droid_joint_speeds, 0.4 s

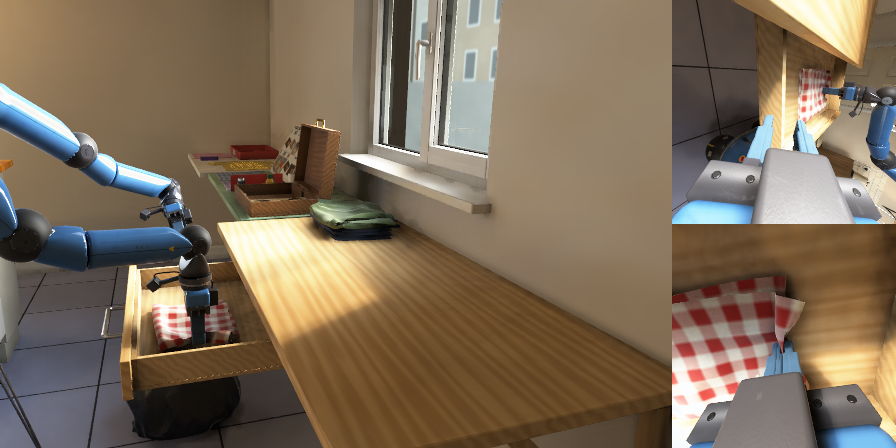R joints -15 28 58 0 -85 16, 577 -80 716, 0 0 -100, -1 -100 0, 4. L joints 35 48 21 46 -97 -48, 582 368 808, 12 -79 -60, -17 -61 77, 31. Torso joints 641. Base. Camera 486 -1208 1264, 33 91 -25, 94 -34 2

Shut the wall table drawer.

[0.01, -0.03, 0.11, 0.02, -0.07, -0.01, 0.93, 0.00, -0.03, 0.06, 0.00, -0.02, 0.02, 0.67, 0.000, 0.000, 0.000, 0.000]
